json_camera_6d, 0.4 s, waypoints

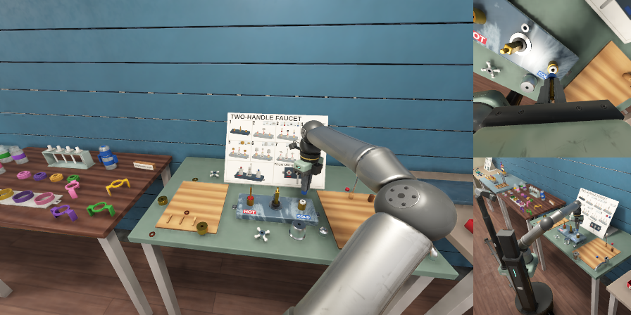R 267 115 724, 4 90 43, 84 -26 48, 7. Base. Camera 594, 0 -87 -49
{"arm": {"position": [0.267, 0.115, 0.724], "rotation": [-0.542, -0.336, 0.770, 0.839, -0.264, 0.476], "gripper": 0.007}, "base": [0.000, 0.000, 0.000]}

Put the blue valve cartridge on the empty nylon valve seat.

{"arm": {"position": [0.271, 0.143, 0.739], "rotation": [-0.543, -0.335, 0.770, 0.839, -0.265, 0.475], "gripper": 0.000}, "base": [0.000, 0.000, 0.000]}
